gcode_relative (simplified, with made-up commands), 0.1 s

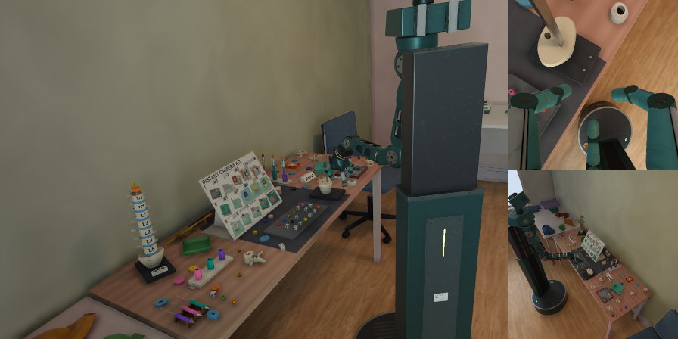R 478 178 127, 33 -14 -94, -52 -85 -6, 65, tips 0 -46 151, 33 19 145, -32 19 144. Base. Camera -1244 540 841, 94 3 -33, -1 -99 -12

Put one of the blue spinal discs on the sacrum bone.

G91 G1 X-12.0 Y-13.1 Z-3.5 A2.7 B1.7 C-1.6 S52.0
M100 (thumb) 0.0 2.3 -3.9
M100 (index) 1.5 1.0 1.5
M100 (middle) 2.4 -1.0 -4.5
